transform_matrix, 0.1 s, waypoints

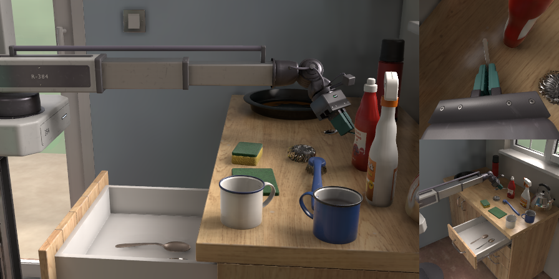R 970 -47 976, 51 -46 -73, -67 -75 0, 4. Base. Camera 662 -1426 1382, -4 95 -31, 100 4 0
matrix: 0.542 -0.665 0.513 0.970 -0.483 -0.747 -0.457 -0.047 0.687 0.000 -0.726 0.976; gripper: 0.004
base: 0.000 0.000 0.000

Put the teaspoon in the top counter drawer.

matrix: 0.446 -0.735 0.510 0.894 -0.483 -0.678 -0.555 -0.067 0.753 0.001 -0.658 0.985; gripper: 0.000
